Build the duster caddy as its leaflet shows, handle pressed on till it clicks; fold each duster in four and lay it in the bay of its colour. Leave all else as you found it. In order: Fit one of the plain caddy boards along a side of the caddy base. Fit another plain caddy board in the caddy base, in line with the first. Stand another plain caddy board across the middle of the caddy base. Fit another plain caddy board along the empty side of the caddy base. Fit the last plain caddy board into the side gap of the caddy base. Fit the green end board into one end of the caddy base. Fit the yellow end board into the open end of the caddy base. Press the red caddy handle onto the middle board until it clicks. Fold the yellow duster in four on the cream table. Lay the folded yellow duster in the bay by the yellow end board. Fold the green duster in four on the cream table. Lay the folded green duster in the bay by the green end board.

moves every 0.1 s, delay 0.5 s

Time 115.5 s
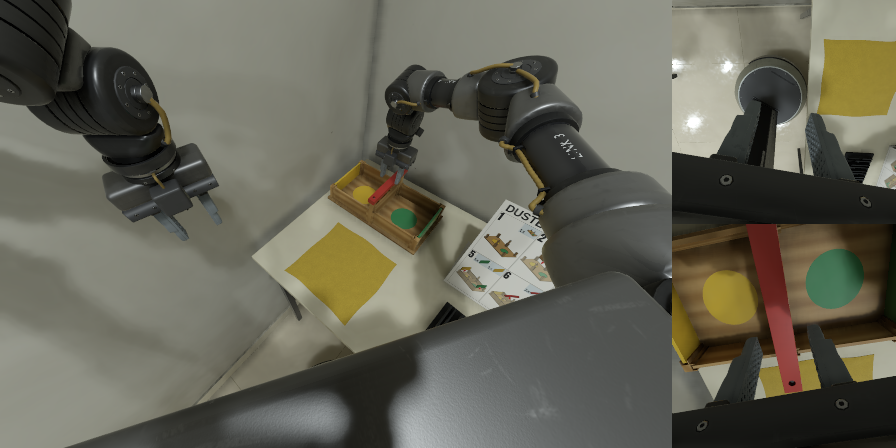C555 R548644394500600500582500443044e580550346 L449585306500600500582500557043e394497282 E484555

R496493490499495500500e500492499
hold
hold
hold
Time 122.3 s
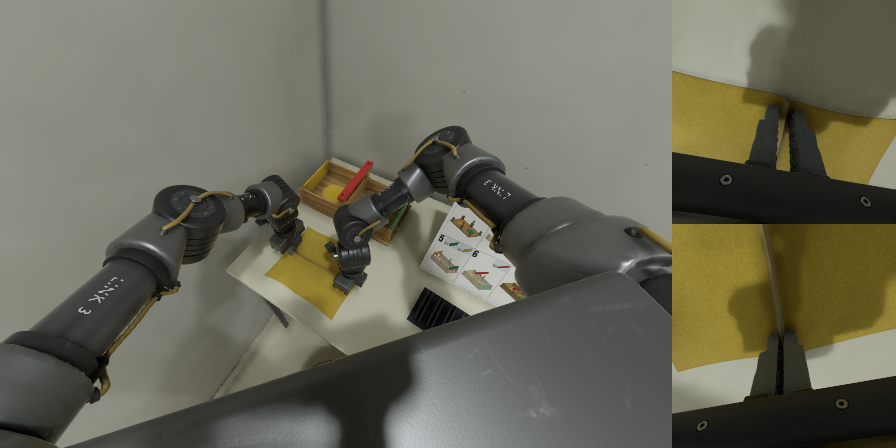C555 R514688320500600500556500583003e558582342 L467688352500600501555499583005e443583307 E484555

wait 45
R502488503502500499500 L501488503501500499500
R505474506504500498500 L504474505503499498500
R506464508505500497500 L506464508505499497500
R508460508505500496500 L508460509505500496500
R513461513506500495500 L512460513506500496500
R519466519507500494500 L517466519507499495500
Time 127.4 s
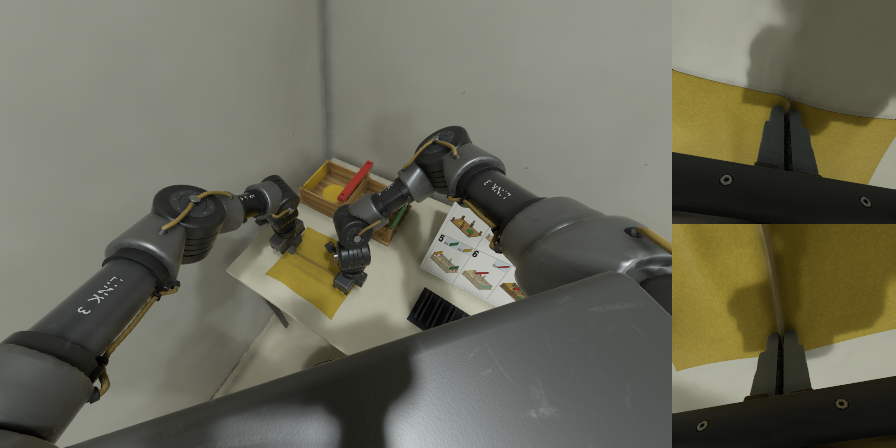C555 R514688320500600500556500583003e558582342 L467688352500600501556499583003e443583307 E484555

R525474525507499494500 L523474525507499495500
R528480530508499494500 L526479530508499495500
R529483531508500495500e513477503 L528483531508499495500
R528484530507500495500e514479502 L526484530508500495500
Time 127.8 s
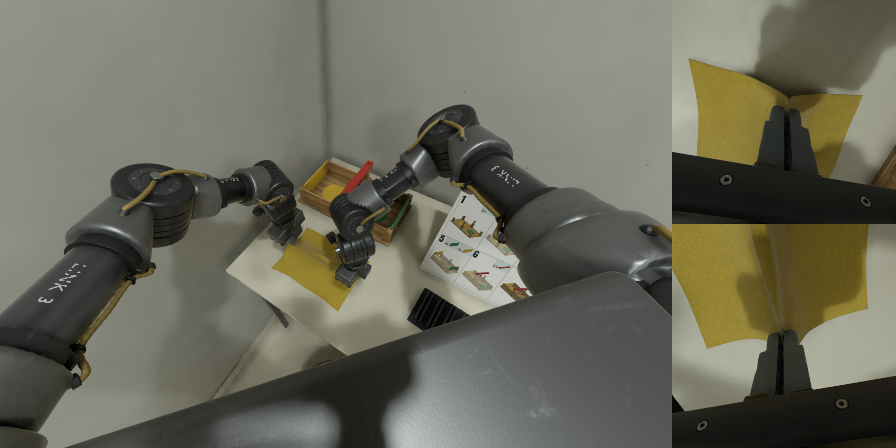C555 R518672323505600508556491582003e558568346 L470672356505600508555490583003e432570310 E484555

R523489522507499495500 L521489523508500496500
R515496512506499495500 L513495512507499496500
R500503494504500497500 L498503494
R486508477 L484509477
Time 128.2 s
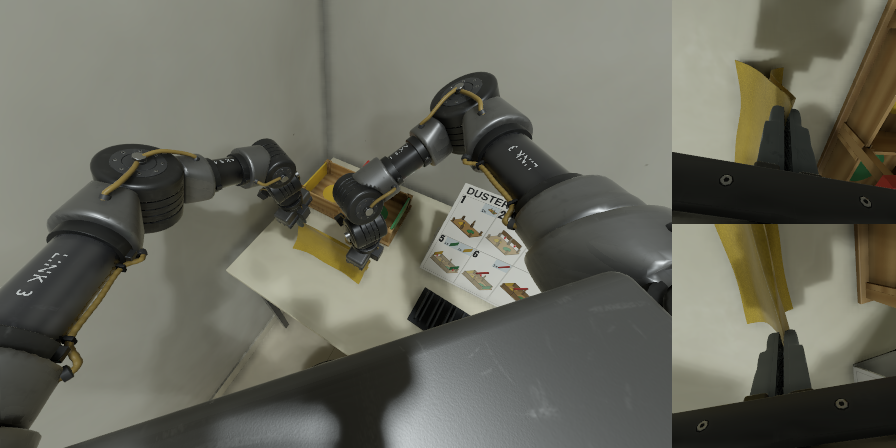C555 R528661335513597519554477581003e562557347 L480662367512597519552477582003e437567311 E484555

R479510468e454507495 L478511468e459500497
R478509467e449503493 L477509467
R479509467 L478510466
R481511467e455513487 L479512466
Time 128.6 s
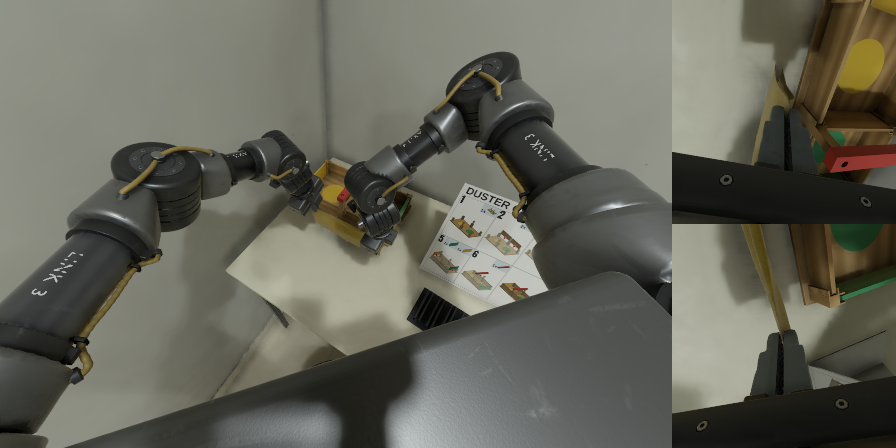C555 R536658343518594528552467579003e562555347 L488658374518594529550466580003e437567311 E484555

R482516469e454513484 L481516468
R482519472e459516483 L481520471
R483522474 L482524473
R485524477 L485526476
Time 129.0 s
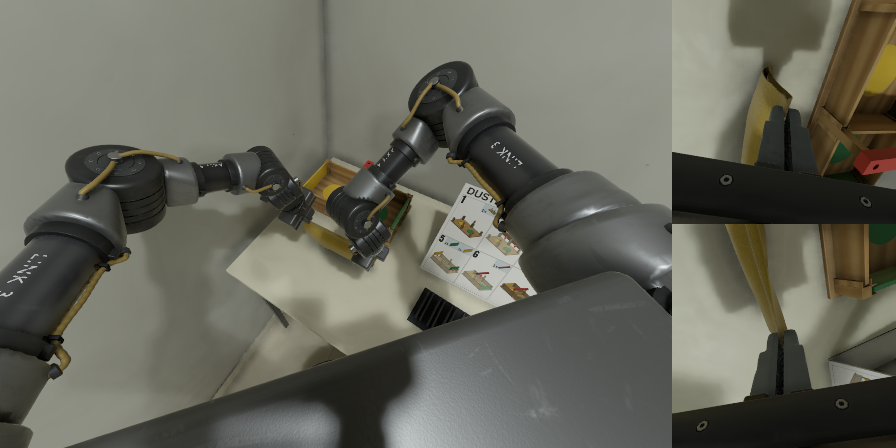C555 R530661331519594529552466578003e548557345 L481661363518594529550466579003e426567310 E484555

R490527482 L488527481
R492529486e494531488 L492528486
R494527488e497529489 L493527489
R495522491500500500525e498523491 L495522491500500500525
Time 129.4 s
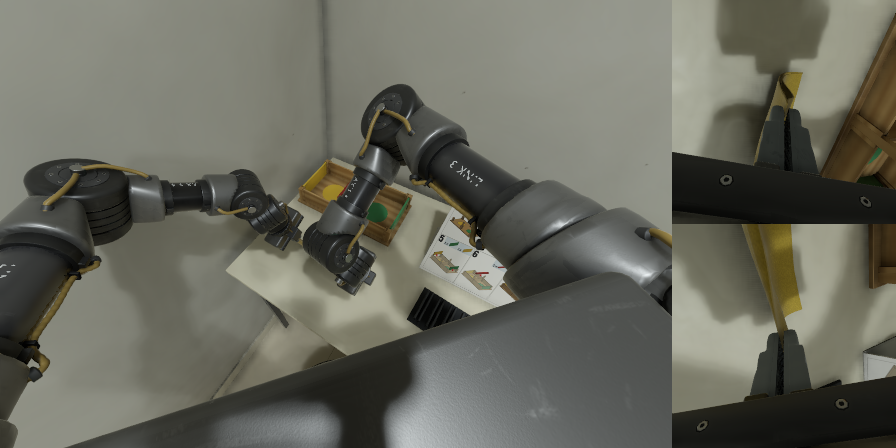C555 R520669317519594529552466578003e526566338 L472669349518594529550466579003e410572305 E484555

R497513494e499513495 L496514494
hold
hold
hold
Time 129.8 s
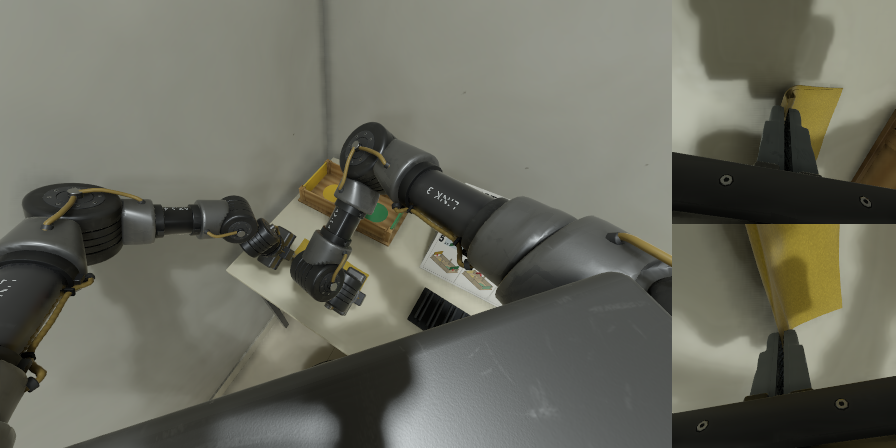C555 R515681310519594528552466578003e521579332 L467681341518594529550466580003e407580302 E484555

hold
hold
hold
hold
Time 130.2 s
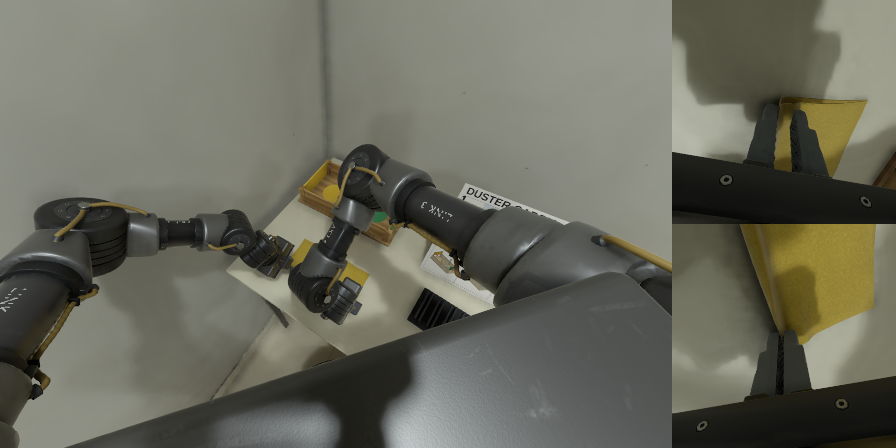C555 R514685308519594528552466578003e521582330 L466686340518594529550466580021e407583301 E484555

hold
R500498500
R498489497 L500497499
R496480494 L499493498
